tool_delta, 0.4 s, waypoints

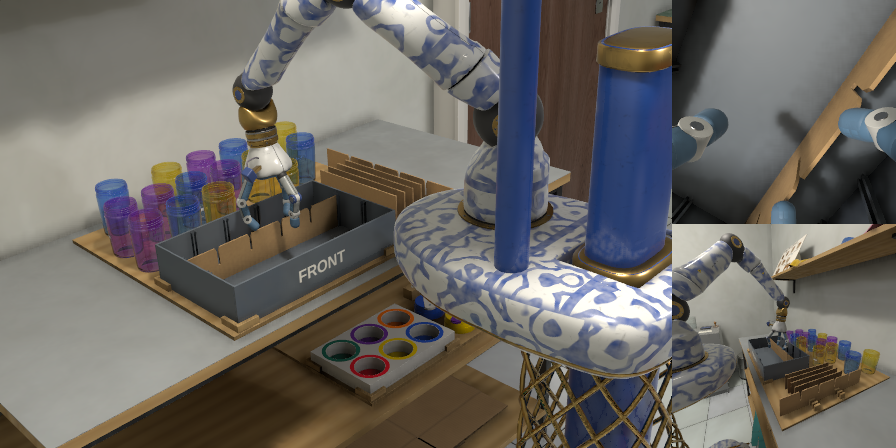R -150 702 1507, 11 99 -12, -68 17 71, 79, tips 0 -48 147, 41 23 147, -41 24 146. Base. Camera 803, -2 43 90, 100 5 0

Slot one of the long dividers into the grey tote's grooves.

R488499491500499494494t500506500i496499500m504498500 B500500500
